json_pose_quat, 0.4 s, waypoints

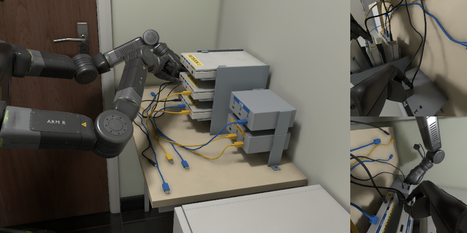R 656 162 158, 79 -1 -61, 8 99 9, 0, tips 13 39 124, 16 57 127, 6 46 62, -10 43 56, -22 42 51. L 760 343 97, 79 16 -59, 0 97 26, 0, tips 13 -37 125, 16 -56 126, 7 -45 63, -10 -43 56, -22 -42 51. Base. Camera 330 -893 576, 27 85 -46, 96 -28 4
{"right": {"position": [0.656, 0.162, 0.158], "rotation": [0.442, 0.055, 0.895, 0.023], "gripper": 0.000, "thumb": [0.013, 0.039, 0.124], "index": [0.016, 0.057, 0.127], "middle": [0.006, 0.046, 0.062], "ring": [-0.010, 0.043, 0.056], "little": [-0.022, 0.042, 0.051]}, "left": {"position": [0.760, 0.343, 0.097], "rotation": [0.436, 0.058, 0.891, 0.116], "gripper": 0.000, "thumb": [0.013, -0.037, 0.125], "index": [0.016, -0.056, 0.126], "middle": [0.007, -0.045, 0.063], "ring": [-0.010, -0.043, 0.056], "little": [-0.022, -0.042, 0.051]}, "base": [0.000, 0.000, 0.000]}

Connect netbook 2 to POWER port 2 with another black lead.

{"right": {"position": [0.660, 0.159, 0.158], "rotation": [0.442, 0.056, 0.895, 0.022], "thumb": [0.016, 0.054, 0.118], "index": [0.018, 0.041, 0.120], "middle": [0.006, 0.045, 0.063]}, "left": {"position": [0.761, 0.344, 0.096], "rotation": [0.437, 0.058, 0.890, 0.116], "index": [0.016, -0.056, 0.127]}, "base": [0.000, 0.000, 0.001]}
